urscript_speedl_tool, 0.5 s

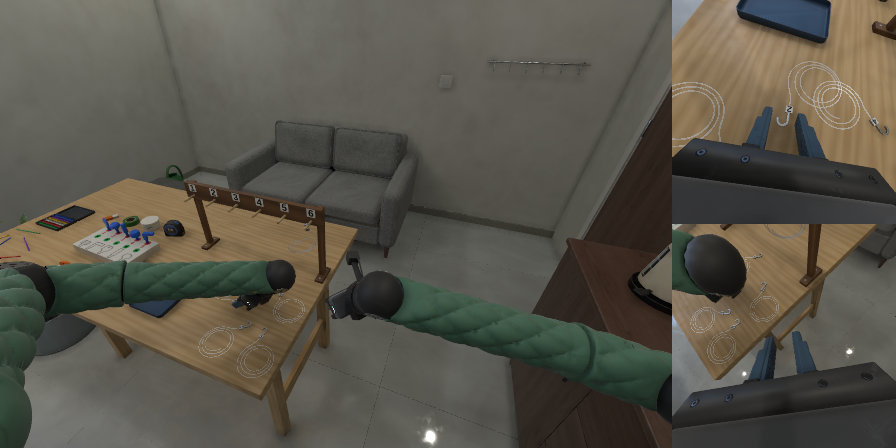R 1 563 505, -38 72 58, 83 0 55, 24. L -295 699 629, -69 69 23, 32 0 95, 33. Camera 729, 0 56 83, 100 0 0

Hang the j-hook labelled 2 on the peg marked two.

speedl(in_tool([0.000, 0.000, 0.000, 0.00, 0.00, 0.00]), a=5) # right
rq_move(199) # right
speedl(in_tool([-0.010, 0.003, 0.030, 0.01, 0.02, -0.02]), a=5) # left
rq_move(178) # left
